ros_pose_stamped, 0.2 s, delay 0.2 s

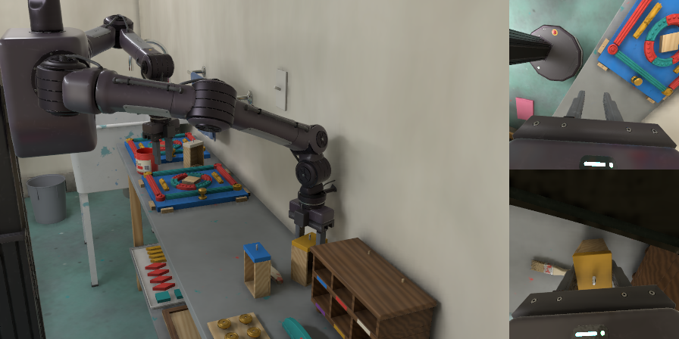R 609 -299 86, 0 0 -100, 36 -93 0, 54. L 342 184 202, 0 -1 -100, 87 49 0, 34. Base. Camera 66 -1332 719, 33 88 -34, 93 -35 0
right_pose: {position: {x: 0.6087, y: -0.2992, z: 0.0863}, orientation: {x: 0.983, y: 0.182, z: -0.001, w: 0.000}}
right_gripper: {position: 0.0543}
left_pose: {position: {x: 0.3418, y: 0.1842, z: 0.2017}, orientation: {x: 0.504, y: 0.864, z: -0.003, w: 0.004}}
left_gripper: {position: 0.0343}
base: {forward: 0.0000, left: 0.0000, turn_left: 0.000}

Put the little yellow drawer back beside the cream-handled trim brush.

right_pose: {position: {x: 0.6084, y: -0.2991, z: 0.0865}, orientation: {x: 0.983, y: 0.182, z: -0.001, w: 0.000}}
right_gripper: {position: 0.0703}
left_pose: {position: {x: 0.3416, y: 0.1841, z: 0.2018}, orientation: {x: 0.504, y: 0.864, z: -0.003, w: 0.004}}
base: {forward: 0.0000, left: -0.0002, turn_left: 0.000}
